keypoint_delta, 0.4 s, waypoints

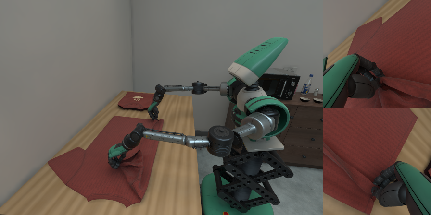R -10 604 1112, 40 92 -5, -91 40 12, 0, tips 18 49 121, 21 61 127, 4 53 125, -12 49 122, -27 51 109. L -178 603 646, 1 100 1, 99 -1 -13, 0, tips 17 -53 120, 27 -58 126, 5 -48 123, -12 -49 122, -27 -51 110. Base. Camera 1434, 2 42 91, 100 -4 0

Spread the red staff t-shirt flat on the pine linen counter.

R497503501505496499505497499t502525485i498474488m500492496r500501500l500501500 L498502499501501501501501500t503479487i492522490m500504498r500499500l500499500 B500500500
